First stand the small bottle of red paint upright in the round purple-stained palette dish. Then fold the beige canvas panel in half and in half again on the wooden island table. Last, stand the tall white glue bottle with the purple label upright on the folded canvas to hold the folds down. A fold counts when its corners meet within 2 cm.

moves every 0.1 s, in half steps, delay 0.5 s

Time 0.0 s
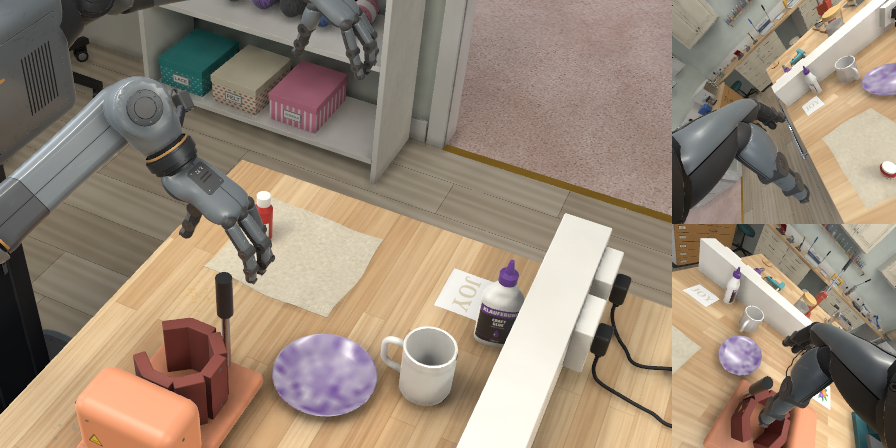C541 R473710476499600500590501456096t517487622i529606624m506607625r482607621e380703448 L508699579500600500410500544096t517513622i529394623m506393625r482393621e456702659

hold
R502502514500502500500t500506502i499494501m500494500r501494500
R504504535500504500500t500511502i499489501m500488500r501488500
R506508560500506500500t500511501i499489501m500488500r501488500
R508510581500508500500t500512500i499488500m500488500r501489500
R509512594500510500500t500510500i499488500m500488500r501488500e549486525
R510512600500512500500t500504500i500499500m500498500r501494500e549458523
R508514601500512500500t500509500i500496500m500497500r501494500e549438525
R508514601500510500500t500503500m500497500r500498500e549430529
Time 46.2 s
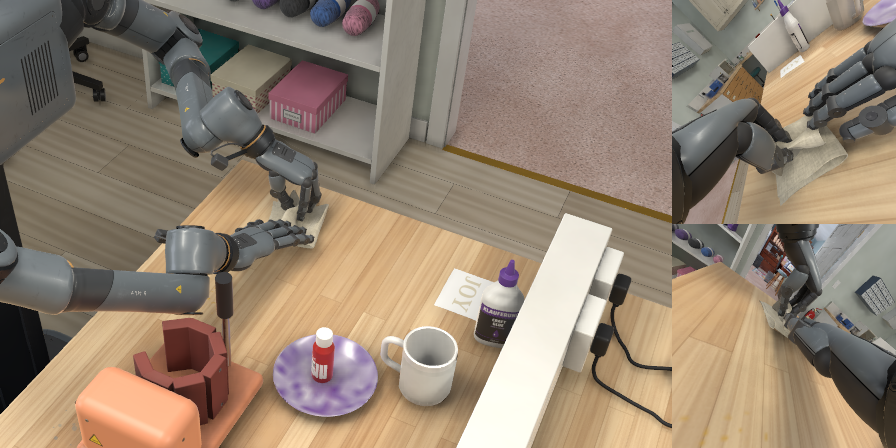C541 R476781535518597519567474569027t557603574i533641597m506652603r478644597e393703456 L497773570514599497404515523000t515463623i524447625m506448625r487452621e432741660

R503508553
R528508547
R533512536
R525518524
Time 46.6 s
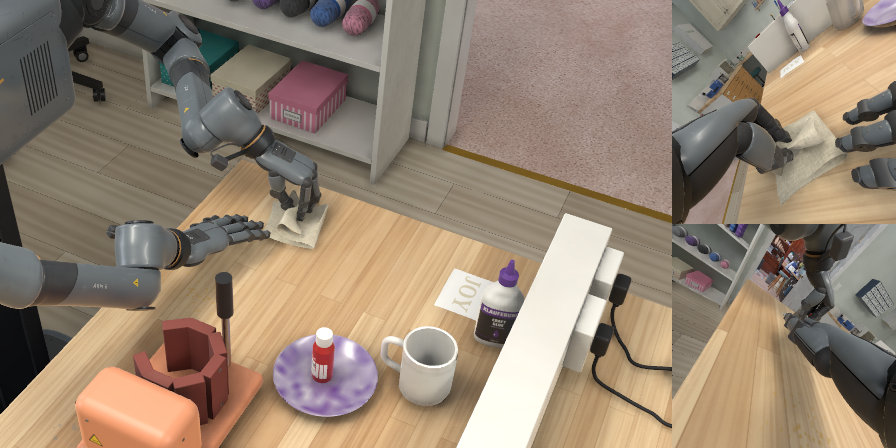C541 R458782541519596519568474569028t557603574i533643596m506653602r478644597e393693454 L497773570514599497404515522000t515463623i524447625m506448625r487452621e432741660

R515524515
R511526511
R507518506
hold
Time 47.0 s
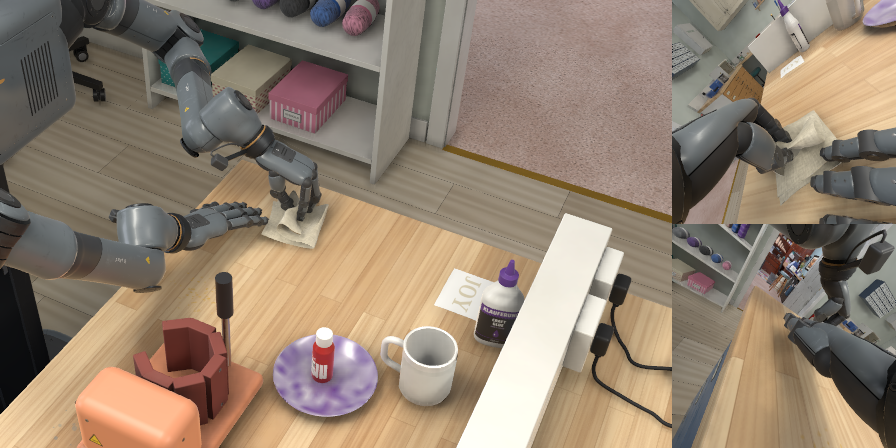C541 R461784551518597519567474569028t557603574i533643597m506653602r478644597e403691463 L497773570514599497404515522000t515463623i524447625m506448625r487452621e432741660

hold
R500502500504500505500
R501502502505500507500 L503504501
R500502500504500505500r500499501 L506488500
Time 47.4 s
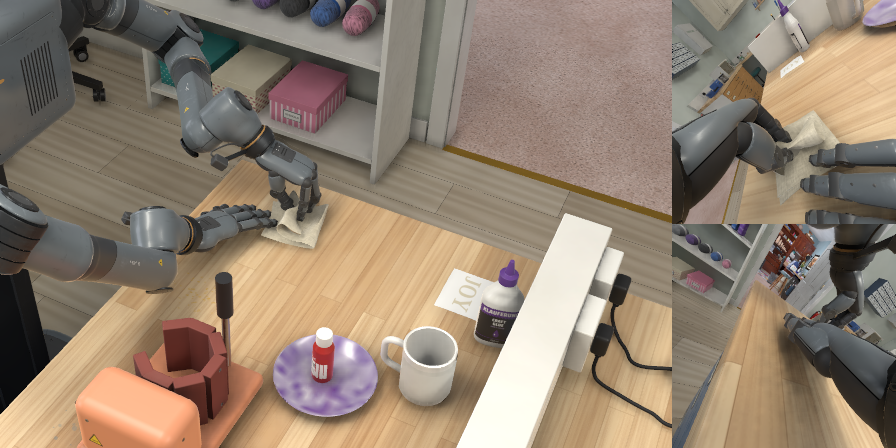C541 R464788554518597519567474569029t557603574i533643597m506653601r478645597e405696465 L497773570514599497404515522000t515463623i524447625m506448625r487452621e432741660

L512474497
Rm500499501r500498502 L526474494500498500500
L536484492500496500500
Rr500498503 L530502494500496500500
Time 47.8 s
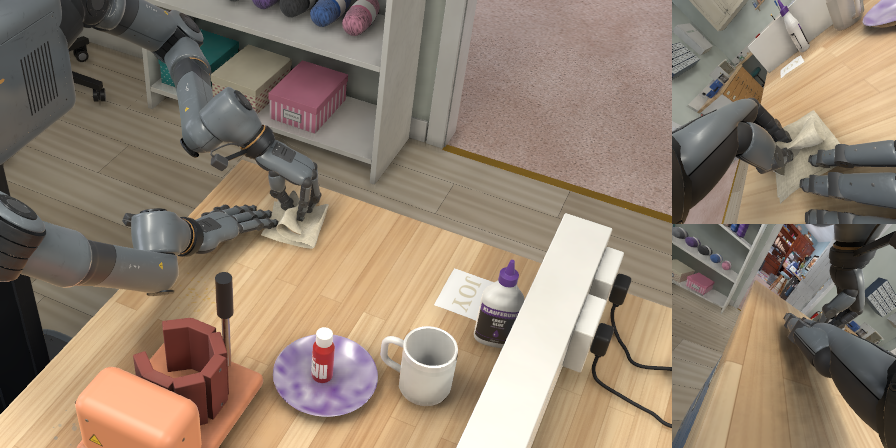C541 R463788554516596521568474569029t557603574i533643597m506654601r478645596e404699464 L497773570514599497404515522000t515463623i524447625m506448625r487452621e432741660

Rm500499500 L517518495
L507526497
Rr500497503 L502526499
R500502500499500503500 L501520502
